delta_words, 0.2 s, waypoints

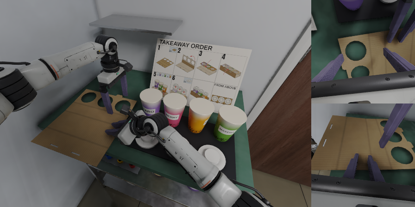R -187 490 363, -73 58 37, 45 0 89, 30. L -176 450 488, -1 100 -6, -32 -6 -95, 128. Base. Head 14 44. Camera 509, 0 69 73, 100 0 0

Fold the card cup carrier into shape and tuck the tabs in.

R right 4 down 19 near 2 tipnear 1 tipright 2 L right 5 down 38 away 20 tipaway 3 B500500501 E499500
